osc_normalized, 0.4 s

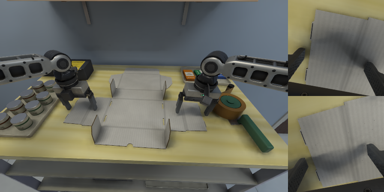R 468 -193 26, 1 6 -100, 7 100 6, 106. L 502 265 15, 0 -4 -100, -7 -100 4, 106. Base. Head 0 41. Camera 124 0 409, 75 0 -66, 0 -100 0

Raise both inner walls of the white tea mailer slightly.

[0.003, -0.009, -0.048, -0.021, 0.004, 0.001, -0.93, 0.000, 0.000, 0.000, 0.000, 0.000, 0.000, -0.93, 0.000, 0.000, 0.000, 0.000, 0.000]
